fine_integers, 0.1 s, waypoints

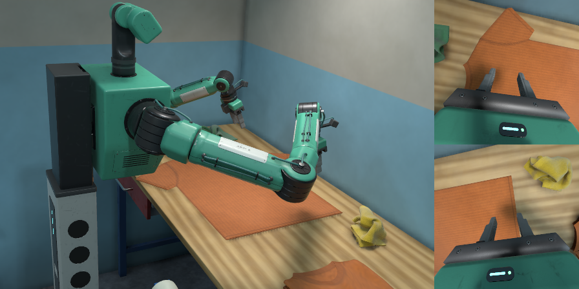R 672 -221 999, 25 -2 -97, 1 -100 2, 46. L 636 252 1003, 42 0 -91, 0 -100 0, 50. Base. Camera -393 -1460 1696, 44 82 -37, 89 -45 6
67189,-22130,99931,31001,112,3937,4583,63649,25176,100259,30649,-15,6804,5043,0,0,0

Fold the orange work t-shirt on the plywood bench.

67189,-22130,98931,31020,235,4060,4583,63649,25176,99259,30667,-24,6711,5043,-60,-3,0
